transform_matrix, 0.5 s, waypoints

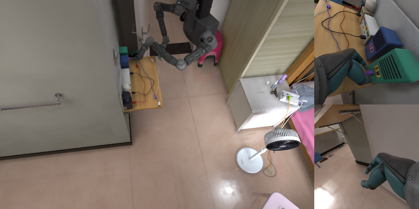R 301 -122 546, 6 74 -67, 100 -8 0, 14, tips 15 27 124, 15 68 126, 6 43 74, -10 40 66. L 686 -45 861, 60 -58 -55, -40 -81 42, 14, tips 15 -26 124, 15 -67 125, 7 -43 71, -10 -40 66. Base. Camera 1180 1245 2357, -26 -43 -87, -87 49 1
right matrix: 0.057 0.997 0.059 0.301 0.666 -0.082 0.742 -0.122 0.744 -0.003 -0.668 0.546; gripper: 0.014; thumb: 0.015 0.027 0.124; index: 0.015 0.068 0.126; middle: 0.006 0.043 0.074; ring: -0.010 0.040 0.066
left matrix: 0.695 -0.401 0.597 0.686 0.031 -0.812 -0.583 -0.045 0.719 0.424 -0.552 0.861; gripper: 0.014; thumb: 0.015 -0.026 0.124; index: 0.015 -0.067 0.125; middle: 0.007 -0.043 0.071; ring: -0.010 -0.040 0.066
base: 0.000 0.000 0.000

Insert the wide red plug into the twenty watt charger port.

right matrix: 0.058 0.997 0.059 0.301 0.672 -0.082 0.736 -0.121 0.739 -0.003 -0.674 0.546; thumb: 0.016 0.026 0.124; middle: 0.006 0.044 0.074
left matrix: 0.612 -0.634 0.473 0.667 -0.199 -0.702 -0.683 -0.010 0.766 0.324 -0.556 0.878; index: 0.015 -0.068 0.125; middle: 0.007 -0.043 0.074; ring: -0.010 -0.040 0.065
